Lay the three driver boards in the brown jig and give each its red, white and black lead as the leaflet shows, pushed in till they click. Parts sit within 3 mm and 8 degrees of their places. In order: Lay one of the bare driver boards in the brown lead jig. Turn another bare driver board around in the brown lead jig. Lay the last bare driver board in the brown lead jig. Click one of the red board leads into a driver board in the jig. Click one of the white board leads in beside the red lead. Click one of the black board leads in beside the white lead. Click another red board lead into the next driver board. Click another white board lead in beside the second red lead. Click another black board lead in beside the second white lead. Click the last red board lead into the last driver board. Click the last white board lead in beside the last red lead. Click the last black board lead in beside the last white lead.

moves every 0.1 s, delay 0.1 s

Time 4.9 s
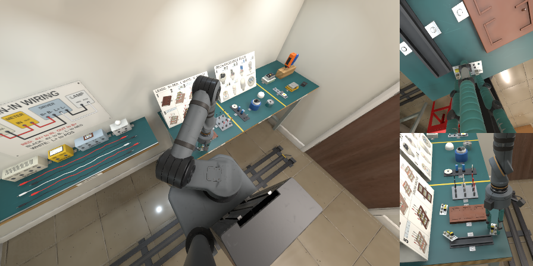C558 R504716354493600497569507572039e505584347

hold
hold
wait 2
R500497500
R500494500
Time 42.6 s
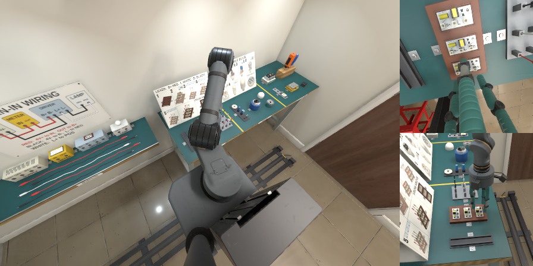C558 R519709378499600500547501588048e519576378

Re501501517
hold
R503494501500498501472
R506480505500494500500
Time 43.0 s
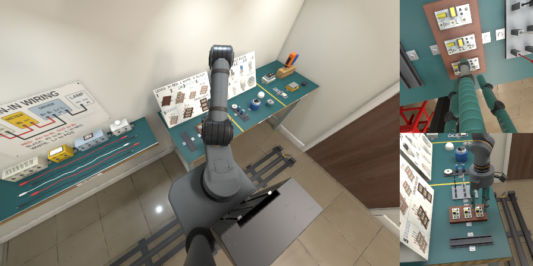C558 R519708378499600500547501588048e519576382

R509473508500491500500
R510480508500493500500
R508490507500495500500
R506493506500496500500
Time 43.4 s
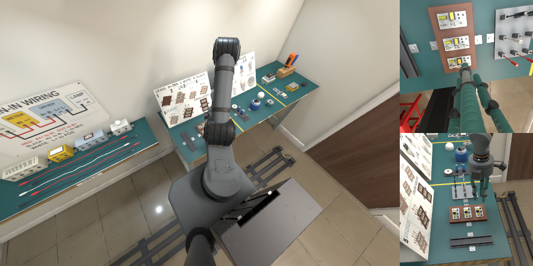C558 R523699381499600500538500593023e523567377

R507492506500496499500
R508491506500496499500
R507491506500496500500
R506492506500496501500
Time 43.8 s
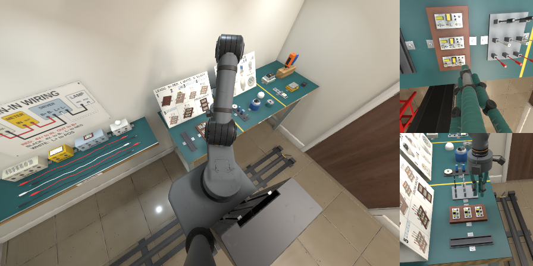C558 R527695384500600500532500595020e525564375

R513488512500493501500
R524482520500488501500
R531487525500485500500
R533500526500485500500
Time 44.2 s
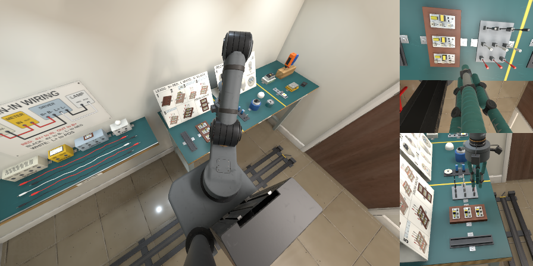C558 R534689390500600500518500598020e530560371

R525514521500486500500
R514524512501487499500
R505524505501491499500
R500518501
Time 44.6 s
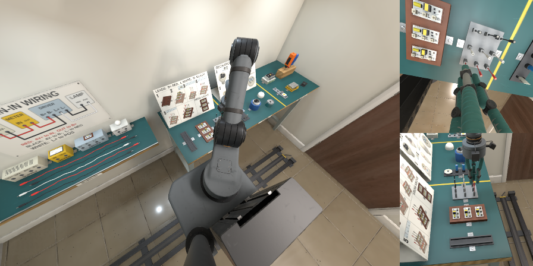C558 R543696397500600499497501600020e538566375

R500510499
R500504500
hold
hold
R500500500500500500480
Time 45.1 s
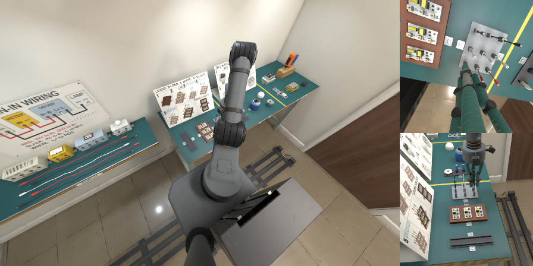C558 R544699398500600500496500600020e539571378

hold
hold
hold
hold
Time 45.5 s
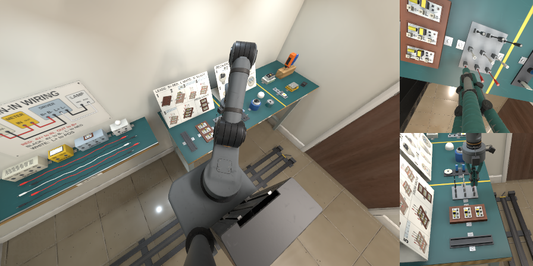C558 R544699398500600500496500600005e539571378

hold
hold
hold
hold
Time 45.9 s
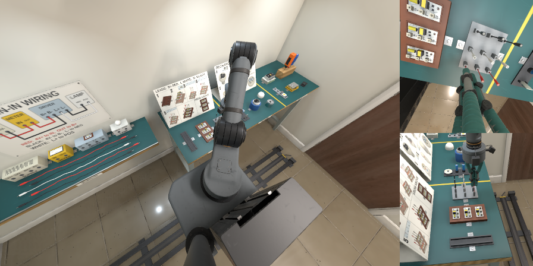C558 R544699398500600500496500600004e539571378

R500495500
R500488500
R500481500
R499477500
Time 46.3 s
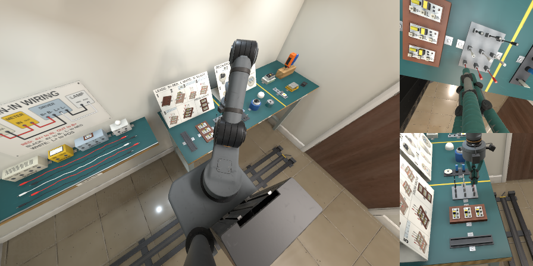C558 R544696398500600500496500600004e539568376

R490481499
R476489499
R465496500
R458500500
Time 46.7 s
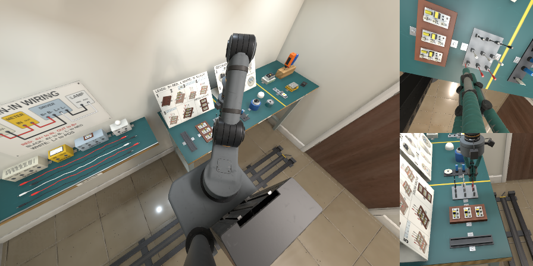C558 R536689398500600500496500600005e534562373

R455502500
R456502500
R456503500
R456505500
